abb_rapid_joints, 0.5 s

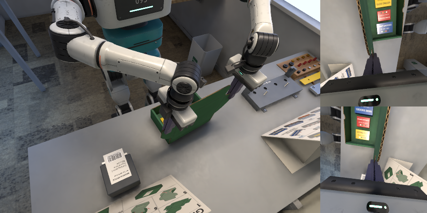R joints 101 12 -102 59 -78 92 -47, 571 -112 201, -2 -9 -100, 100 4 -3, 2. L joints 107 26 -111 71 -74 88 -46, 557 201 199, -3 9 -100, -100 -5 3, 2. Torso joints 386. Base. Camera 777 -290 749, -46 31 -83, 49 87 6
T_ROB_R: MoveAbsJ [101.3,12.5,-102.1,59.2,-78.1,92.0,-47.1], vmax, fine, tool0;
T_ROB_R: g_MoveTo 1.7;
T_ROB_L: MoveAbsJ [106.9,25.8,-110.7,70.6,-73.8,87.8,-46.1], vmax, fine, tool0;
T_ROB_L: g_MoveTo 1.7;
Set_torso [385.8];
Set_base [0.0,0.0,0.0];

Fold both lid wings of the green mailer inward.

T_ROB_R: MoveAbsJ [103.6,13.6,-104.9,64.1,-72.0,91.5,-3.4], vmax, fine, tool0;
T_ROB_R: g_MoveTo 0.0;
T_ROB_L: MoveAbsJ [109.9,26.1,-114.1,75.1,-67.9,86.9,-3.1], vmax, fine, tool0;
T_ROB_L: g_MoveTo 0.5;
